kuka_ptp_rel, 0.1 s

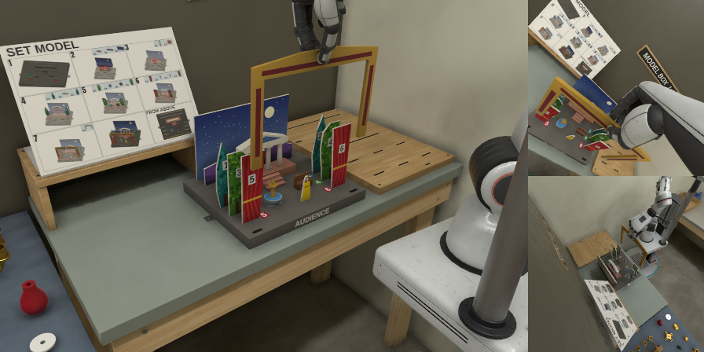R joints -46 -26 110 -60 85 15, 409 188 1214, 9 -20 -98, 99 11 7, 3, tips 22 53 176, 34 77 178, 10 76 178, -14 61 80, -31 59 73. Torso joints 456. Base. Camera -344 761 1436, 76 -44 -48, -50 -86 1

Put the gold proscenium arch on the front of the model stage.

PTP_REL {A1 -0.12, A2 -0.37, A3 3.87, A4 0.34, A5 -3.46, A6 3.55}
GRIP(0.0)
